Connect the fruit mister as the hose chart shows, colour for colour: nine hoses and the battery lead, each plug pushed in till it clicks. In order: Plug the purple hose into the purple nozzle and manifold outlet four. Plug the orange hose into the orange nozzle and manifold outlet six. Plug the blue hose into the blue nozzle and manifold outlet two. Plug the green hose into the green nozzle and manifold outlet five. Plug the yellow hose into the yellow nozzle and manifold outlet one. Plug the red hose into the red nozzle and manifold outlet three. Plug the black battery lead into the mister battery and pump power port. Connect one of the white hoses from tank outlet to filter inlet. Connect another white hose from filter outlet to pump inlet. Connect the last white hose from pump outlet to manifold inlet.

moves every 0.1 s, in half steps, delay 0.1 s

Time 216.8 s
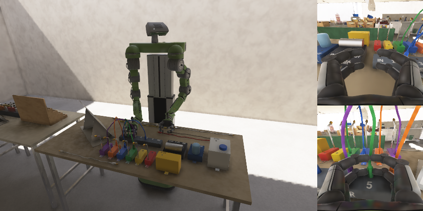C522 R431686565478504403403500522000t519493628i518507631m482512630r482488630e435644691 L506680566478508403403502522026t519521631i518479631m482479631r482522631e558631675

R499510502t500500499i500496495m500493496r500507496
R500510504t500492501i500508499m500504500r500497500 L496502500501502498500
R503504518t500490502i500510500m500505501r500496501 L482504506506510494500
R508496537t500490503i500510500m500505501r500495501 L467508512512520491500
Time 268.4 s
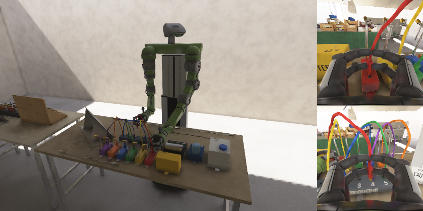C522 R449667572458505409409500542000t519492629i518507629m482512629r482488629e474638702 L480682512451503413413500549000t518509630i518495630m482488630r482512630e549634616

L502510501
L502512501
L503516502501500498500
L503520502
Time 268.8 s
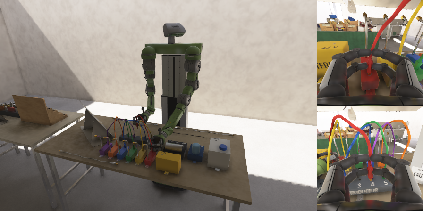C522 R449667573458505409409500542000t519492629i518507629m482512629r482488629e474638702 L480683512451503413413500549000t518509630i518495630m482488630r482512630e548634615

L503522502
L503520502503500499500
L503524502
L503526502504502498500
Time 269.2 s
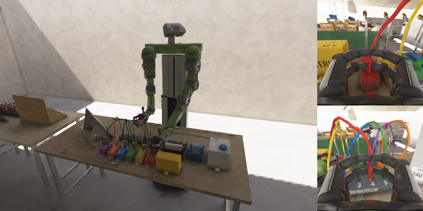C522 R449667573458505409409500542000t519492629i518507629m482512629r482488629e474638702 L480684512452503412412500548000t518510630i518495630m482488630r482512630e547634614

L505526503
L505528503505500496500
L505530503
L504530505505502496500
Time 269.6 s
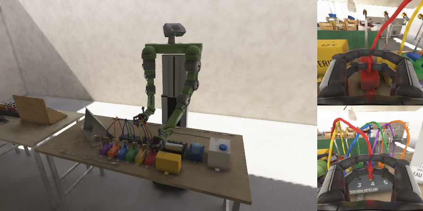C522 R449667573458505409409500542000t519492629i518507629m482512629r482488629e474638702 L480685512452505413412500548000t518510630i518495630m482488630r482512630e547634614

hold
hold
hold
L506532506501500494500
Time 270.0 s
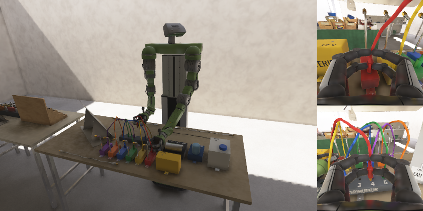C522 R449667573458505409409500542000t519492629i518507629m482512629r482488629e474638702 L480685512451506413413500549000t518509630i518495630m482488630r482511630e547634614

L506534506
L507536504
L507536504504502500500
L508538507505500503500
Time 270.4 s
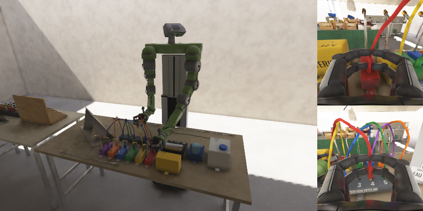C522 R449667573458505409409500542000t519492629i518507629m482512629r482488629e474638702 L480685512451506413413501549000t518509630i518495630m482488630r482512630e547634614

L508538507504500505500
L508538507503500499500
L506538506501502494500
L505538508502502492500
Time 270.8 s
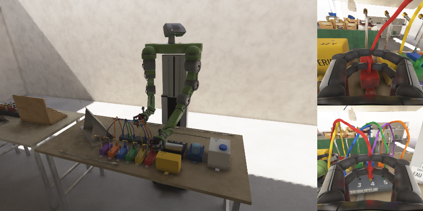C522 R449667573458505409409500542000t519492629i518507629m482512629r482488629e474638702 L480685512451504413413499548000t518510630i518495630m482488630r482511630e547634613

L506538509
hold
L506534506
L506536506
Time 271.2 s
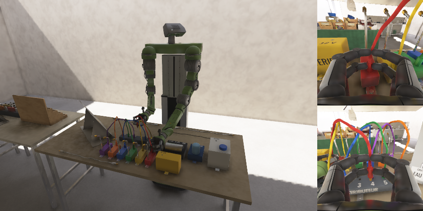C522 R449667573458505409409500542000t519492629i518507629m482512629r482488629e474638702 L480686512451505413413500549000t518509630i518495630m482488630r482511629e547635613

hold
hold
Ri500473479
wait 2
L506530506t500482487i500525480m500526481r500475482
Rt499517487 L506526506t500491493i500513490m500516490r500485491
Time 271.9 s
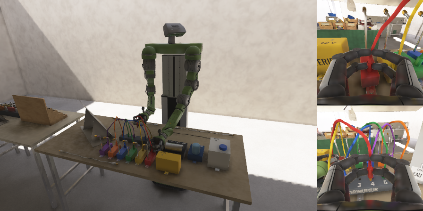C522 R449667573458505409409500542000t519492629i518507629m482512629r482488629e474638702 L480686512451505413413500549000t518510630i518495630m482488630r482511630e547635613

L506524506t500502498i500497498m500502498r500499498
R502502497 L508522507t500507500i500489501m500496501r500505501
R510504499 L512508512t500507501i500488502m500496501r500506502
R521508501498500499500 L515484518i500489502m500496501r500506502
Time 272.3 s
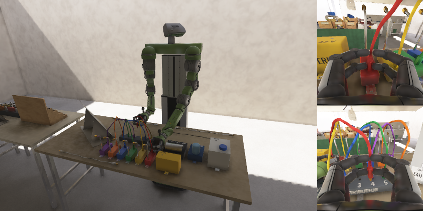C522 R449667573458505409409500542000t518492629i518507629m482512629r482488629e473638702 L480688513451507413413501549013t518515630i518487630m482486631r482515630e548635615

R530508504497500501500 L522454532i500496501r500502501
R539508505495498501500 L534438549t501500500m500496500
R546508502 L550446568t500499500i500502500m500498498
R545512492 L560478586m500496499
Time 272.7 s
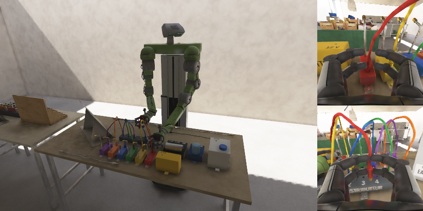C522 R455670572459503409409501541000t518492629i518507629m482512629r482488629e469639700 L483677521452506413413500548018t519517631i518483631m482486630r482517631e556632626

R526516473 L560502586m500495500
R503516457500500500500 L551504578t500503500i500498500m500493500r500502500
R485516451 L548504571499498502500t500505500i500495500m500496500r500504500
R479516457 L551506573499496502500
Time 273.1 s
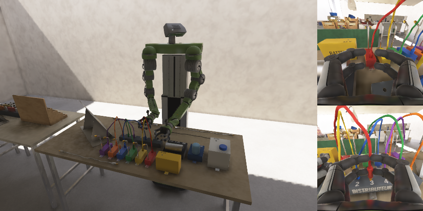C522 R458673565459502409409501541000t518492629i518507629m482512629r482488629e471642692 L496678538452508413412500548021t518519631i518482631m482479630r482518631e568630640

R483516466 L561506570497484501500
R488516474 L571508564497472501500
R491518480 L573512554498468499500
R495520485 L564512541498472499500e519484507
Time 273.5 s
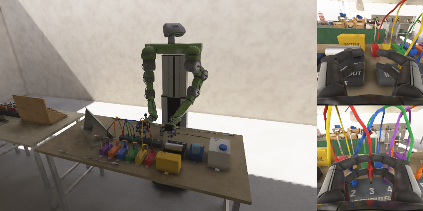C522 R455676559459502409409501541000t518492629i518507629m482512629r482488629e472644687 L507680549463507407407500537027t518521631i518479631m482478630r482521631e574627647

R495516490 L551512531498478499500e515490502
R495514492 L538508523500484500500e512494503
L520504512e506498501
Le501500498
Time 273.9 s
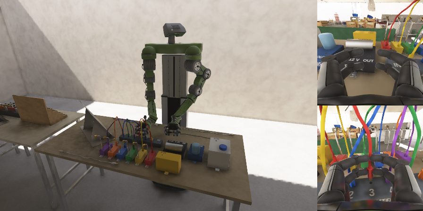C522 R454679557459502409409501541000t518492629i518507629m482512629r482488629e473645684 L518682555476508403403501524027t518521631i518479631m482478630r482521631e578624648

L501500503
L501500503
R500500500
R500508500
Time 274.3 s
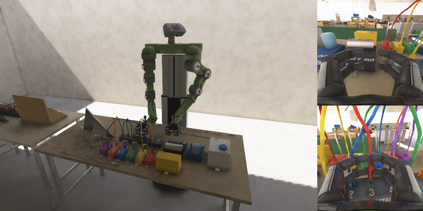C522 R454679557459502409409501541000t518492629i518507629m482512629r482488629e473645684 L518682555477507403403501524027t518521631i518479631m482478630r482521631e578625648

R502518501
R501518503
R499514502
R499514502
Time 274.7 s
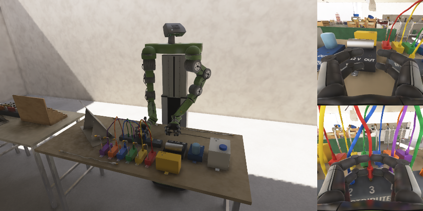C522 R454682557459502409409501541000t518492629i518507629m482512629r482488629e473646683 L518682555477507403403501524027t518521631i518479631m482478630r482521631e578624648

R500514500
R502516501
R500518500
R500518500501500498500
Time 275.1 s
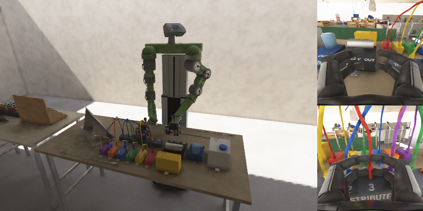C522 R454684557459502409409501541000t518492629i518507629m482512629r482488629e473647682 L518682556477507403403501524027t518521631i518479631m482478630r482521631e578625648

R500518500
R500522500
R500524500
R499524502
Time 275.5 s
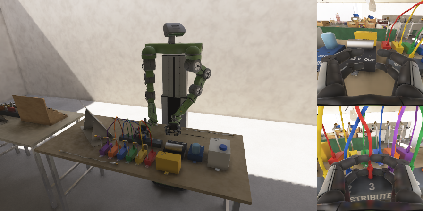C522 R454685557460502408409502540000t518492629i518507629m482512629r482488629e473647681 L518681556476507403403501524027t518521631i518479631m482478630r482521631e578625648

R500520500
R499520502
R499522502502498501500
hold
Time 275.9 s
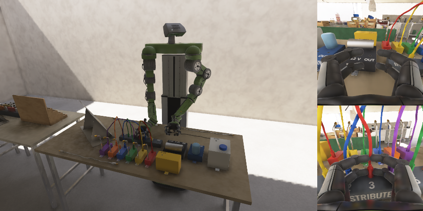C522 R454686557460502408408502540000t518492629i518507629m482512629r482488629e474647681 L518681556476507403403501524027t518521631i518479631m482478630r482521631e578625648

hold
hold
R500516500t501515489i500476482m500476483r500524483
R500512500t501506495i500488492m500486492r500514492
R500510500t500495500i500503499m500499499r500500499
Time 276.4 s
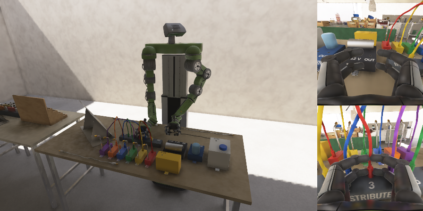C522 R454686557461502408408502539000t518492629i518507630m482512629r482488629e474647681 L518682556476507403403501524027t518521631i518479631m482478630r482521631e578625648

R501510503t500492501i500509501m500504501r500495501 L497500493
R504506512t500491501i500511501m500505501r500495501 L489490479501500498500
R510496522t500494501m500504501r500495501 L481480462504502498500
R515484533t500498501i500503501m500502501r500497501 L471468447505504496500
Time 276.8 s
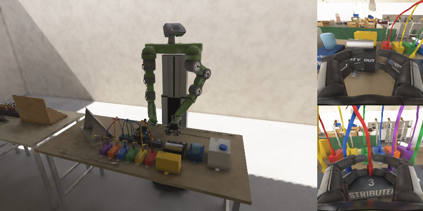C522 R454687558461503408408502539013t519485630i518514630m482515630r482485630e473647682 L517681554476508403403501524027t518521631i518479631m482478630r482521631e578625648

R520482545t500499500i500502500m500502500 L465462439506508494500e479496492
R523480554t500497500i500504500m500504500r500496500 L458452423506512494500e476502485
R528482557e489490526 L455442409506518494500e470502477
R538492553e466492533 L453436401505522491500
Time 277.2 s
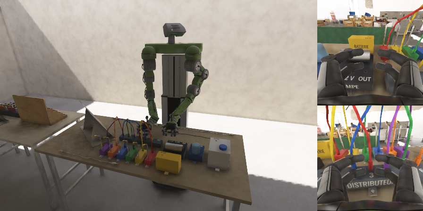C522 R459683568460503408408502540023t519481630i518519631m482519630r482481631e469643692 L509672538470512405405504530027t518521631i518479631m482478630r482521631e571624644

R546502544498498499500i500501500r500499500e463498522 L455430397505526489500
R549506527501484494500e471494525 L461424399506530483500
R549502511505468491500e489484533 L466414402508534479500e479472461
R545500504511462490500 L479414415510532476500
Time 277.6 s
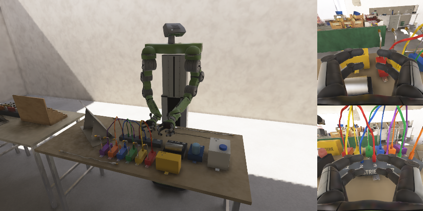C522 R468683576467505406406504533026t519479631i518521631m482521631r482479631e464641698 L499657517454518413413511548027t518521631i518479631m482478630r482521631e564620633

R543502503513464489500e507492527 L499418417514528469500e478460428
R541500502516466489500 L518404432514530469500e485448425
R542498497522464487500 L537396455518534467500e495464431
R543498498527462486500e522494518 L565394478518534462500e505478435
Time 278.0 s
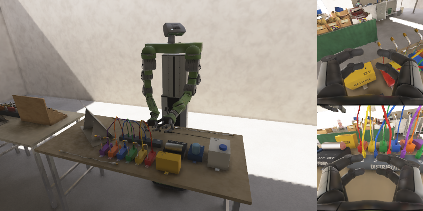C522 R476684576489514402401508513026t519479631i518521631m482521631r482479631e465639704 L498642504443533425426521564027t518521631i518479631m482478630r482521631e561615622

R546496498528462484500e520496512 L588400502521534459500e511472436
R550490498527460483500e525498506 L601424522523534455500e515470437
R545502504539458486500e529496499 L611440533522534452500e519468434
R535504505540462492500 L619466540524534454500e522470436
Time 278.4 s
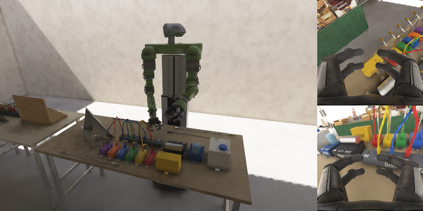C522 R487683575515529405402517490026t519479631i518521631m482521631r482479631e471638707 L514623503440558445451529583027t518521631i518479631m482478630r482521631e563610610

R536496503534462495500e520504479 L621486543525536452500e524470442
R531496507533464499500e512508477 L617504546523536451500e522462457
R527496509536466503500e506510475 L615520549522536448500e518458474
R522494514535466507500 L610532553521536450500
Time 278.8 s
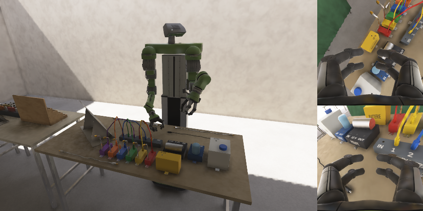C522 R495684577540553425408526469026t519479631i518521631m482521631r482479631e477640699 L542620513456585471487525596027t518521631i518479631m482478630r482521631e569602599

R520494517534466509500 L608544554521536450500
R516496519534468514500 L603552553518536450500
R516496519532468517500 L600558554517534449500
R515496518531468519500 L597564557514528454500
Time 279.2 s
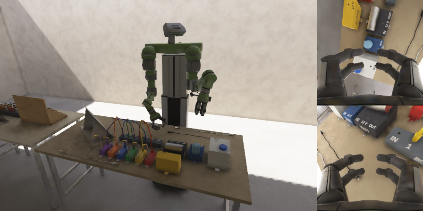C522 R500683581549569447414528456026t519479631i518521631m482521631r482479631e476640691 L563628523480597489515514598027t518521631i518479631m482478630r482521631e571599600

R515496518529466522500 L595568555510518464500
R515498518528466524500 L594574557507510476500
R516498517524466526500 L594578557506504487500
R516498517521468527500e498496461 L592582556e519556549
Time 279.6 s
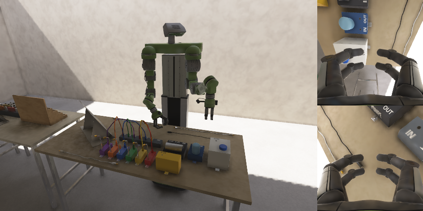C522 R504683586547585476424525440026t519479631i518521631m482521631r482479631e474639676 L586644535505600497532501595027t518521631i518479631m482478630r482521631e574612609

R518500516517468529500 L591584555501500498500e518546551
R518500516516466531500 L586586555e514550546
R518500516514466532500 L580586553
R520500517510466530500 L575586550
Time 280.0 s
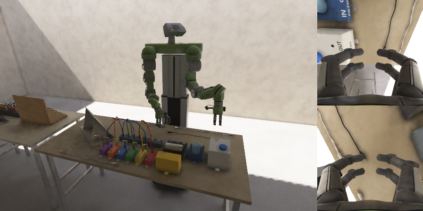C522 R508684590530595496435518426026t519479631i518521631m482521631r482479631e475638666 L605661546505600498532500595027t518521631i518479631m482478630r482521631e577623618

R522502518507466530500 L566578545
R522502518503466530500 L556570539
R521502520500466531500 L544556531
R521502520498470527500 L534544525
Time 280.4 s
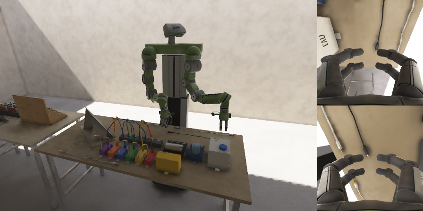C522 R512684593509600504453508412026t519479631i518521631m482521631r482479631e479636661 L618677555505600498532500595027t518521631i518479631m482478630r482521631e579631623

R519504519496474521500 L524536522
R512502514499482513500 L516526517
hold
R501500503499498502500 L501500503
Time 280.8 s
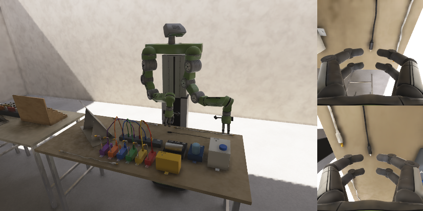C522 R515685596494600503467501406026t519479631i518521631m482521631r482479631e481635660 L623684559505600498532500595027t518521631i518479631m482478630r482521631e579633624

hold
hold
hold
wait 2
R495500504
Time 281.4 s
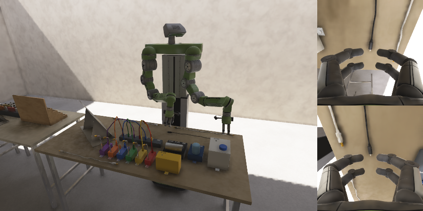C522 R515685596494600503467500405026t519479631i518521631m482521631r482479631e481635660 L623684558506600498532500595027t518521631i518479631m482478630r482521631e579633624

hold
hold
hold
R509516501500496500500e502494497 L491516506498504499500e494496510
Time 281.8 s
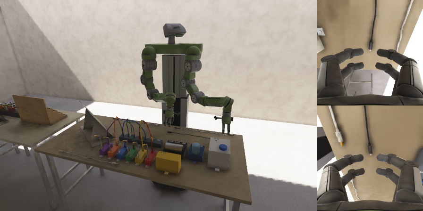C522 R514685596494600503467500406026t519479631i518521631m482521631r482479631e480636661 L623684558506600498532500595027t518521631i518479631m482478630r482521631e579633624

R517534499500492500500e504492498 L487536511498508499500e488504516
R524552496498486499500 L480554514500512500500
R528562496498484499500 L480564514500514500500
R524562496498488499500 L481564512498512499500
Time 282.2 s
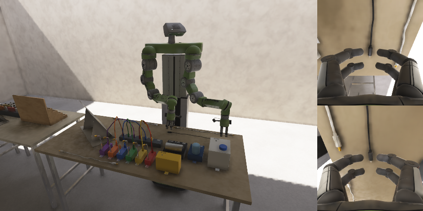C522 R519695595493600502475501403026t519479631i518521631m482521631r482479631e482636659 L620694560506600498539500592027t518521631i518479631m482478630r482521631e577635628

R518554497498494499500t500503500i500497500m500497500r500503500 L487556511t500496500i500503500m500503501r500497500
R510542499t500506500i500495500m500495500r500505500 L491542506t500494500i500505500m500505501r500494500
R503530502t500505500i500495500r500505500 L495528504i500505500m500505500
R500516504t500503500i500495500m500495500r500505500 L498514503t500496500i500505500m500506500r500494500
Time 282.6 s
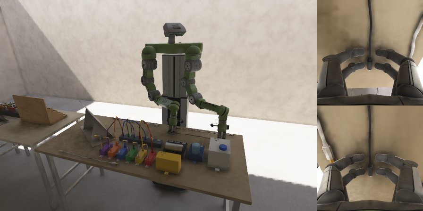C522 R522705595493600502478501402017t519484631i518517631m482517631r482483631e483638658 L618704562506600497542500591018t518516631i518482631m482482631r482516631e575638630

Rt500502500i500495500m500495500r500505500 Li500505500m500506500r500494500
Rt500502500i500495500m500495500r500505500 L499498502t500498500i500505500m500505500r500494500
Rt500503500i500495500m500495500r500505500 Lt500497499i500505499m500501499r500499499
Rt500503500i500495500m500501500r500500499 Lt500496500i500505500m500500499r500500499
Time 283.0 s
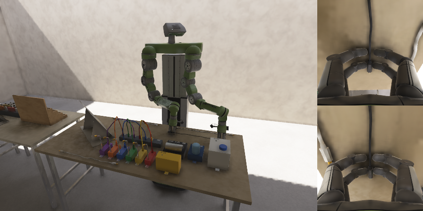C522 R522705595494600502478500402010t519486630i518512630m482514631r482487631e483639658 L618705562506600497542500591011t518514631i518487631m482486632r482513632e575638630

Rt500504500i500495500m500501499r500499499 Lt500496500i500505500
Rt500504500i500495500 Lt500496500i500505500
Rt500504500i500495500 Lt500496500i500505500
Rt500504500i500495500 Lt500496500i500506500
